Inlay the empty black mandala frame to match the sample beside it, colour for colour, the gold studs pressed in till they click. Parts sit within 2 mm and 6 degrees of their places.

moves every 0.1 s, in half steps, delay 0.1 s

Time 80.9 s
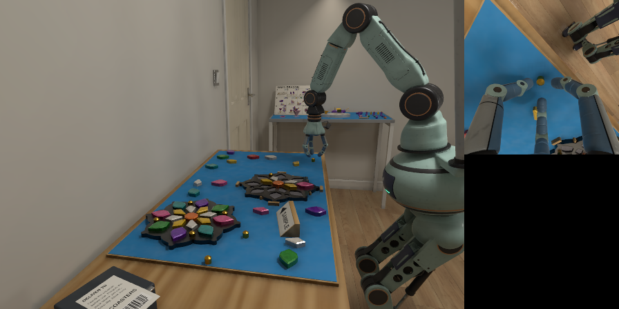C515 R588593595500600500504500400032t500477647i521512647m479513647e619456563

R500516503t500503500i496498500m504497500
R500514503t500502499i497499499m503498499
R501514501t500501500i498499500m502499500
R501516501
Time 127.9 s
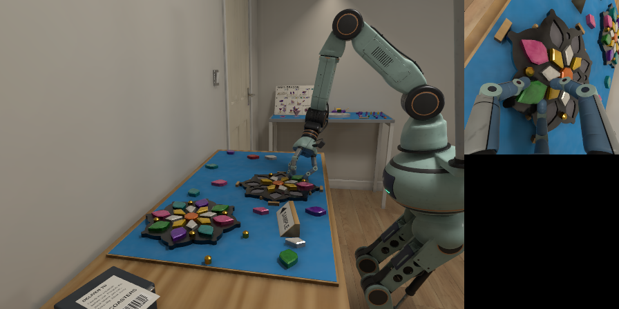C515 R556594528460577449408468523040t500470646i521512646m474515647e604463551

Rt500497500i502501500m498501500
Rt500496500i504502500m496502500
R500494500t500496500
R500484503m497501500
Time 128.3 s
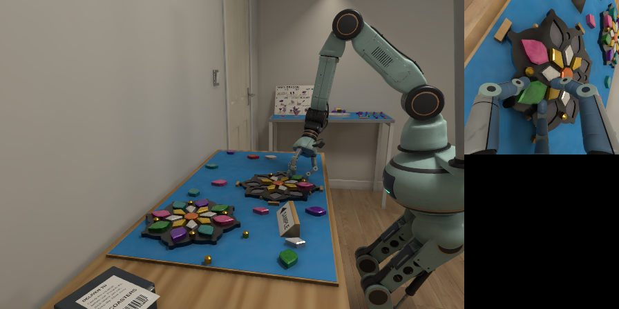C515 R556594528460577449408468523042t500470646i523513646m474517647e604463551

R496468510500502500500t500499500i504502500
R489456520501508499500i504502501m500499500
R475462545503518500500i503502501
R461476568503528500500t500500501i502502501
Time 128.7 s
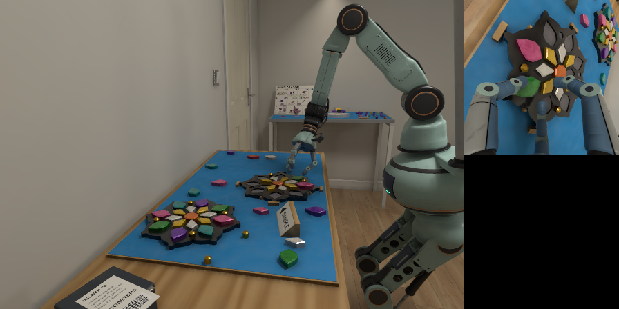C515 R555588531459577451409468526050t500466646i527515646m471518647e609459550

R449490588503536497500
R442496603503542497500
R441500605503542497500
R440500609503544497500
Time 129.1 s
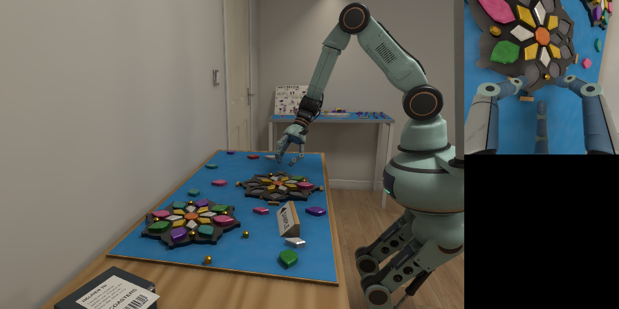C515 R544584549450578464418469547051t500466647i528517647m471517647e611458553

R440500606503544497500
R438500608503546497500
R440500606503544497500
R438500611503544497500
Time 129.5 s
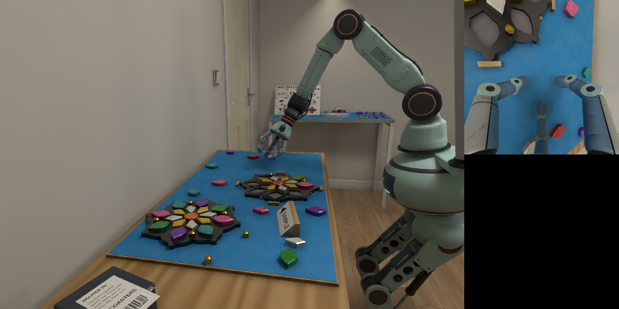C515 R531584573443580482436471571051t500466647i529517647m471517647e608463559

R440500606503544497500
R441500602503542497500
R444500594503538497500
R449500582501534499500
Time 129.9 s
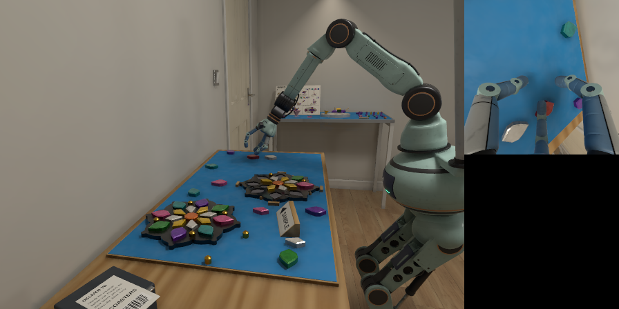C515 R517584597443582501461472588051t500466647i529517647m471517647e603470564

R452498577501532499500
R456498572501532499500
R456500572501532499500
R455502574500530497500
